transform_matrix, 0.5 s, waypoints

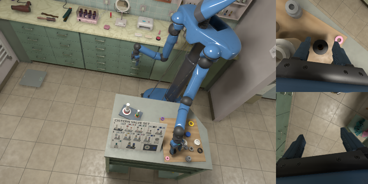R 335 -389 837, 0 0 -100, 0 100 0, 94. L 553 650 933, 5 40 -92, 99 -13 0, 58. Base. Camera 1170 714 2287, -38 -41 -83, -86 49 15
right matrix: -1.000 0.000 0.000 0.335 0.000 1.000 0.000 -0.389 0.000 0.000 -1.000 0.837; gripper: 0.094
left matrix: 0.116 0.992 0.050 0.553 0.908 -0.126 0.399 0.650 0.402 -0.001 -0.916 0.933; gripper: 0.058
base: 0.000 0.000 0.000

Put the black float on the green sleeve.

left matrix: 0.118 0.992 0.051 0.552 0.907 -0.128 0.400 0.648 0.404 -0.001 -0.915 0.891
